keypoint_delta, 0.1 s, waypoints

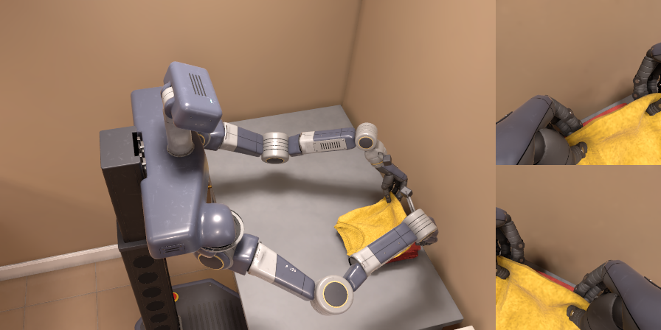R 493 1235 886, -26 90 35, 93 14 33, 2, tips 18 42 123, 21 61 126, 3 58 125, -12 54 122, -27 55 110. L 463 1236 1009, -7 90 -43, -98 -15 -14, 3, tips 14 -42 122, 21 -60 125, 3 -61 125, -13 -55 122, -27 -56 109. Base. Camera 2180, 0 73 68, 100 0 0

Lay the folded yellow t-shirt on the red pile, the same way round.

R513517506507502497498501494t500525487i499480492m501493497r499500499l500500500 L513516502505503505497502504t505476488i499515494m501510496r500501499l500500500 B500500500
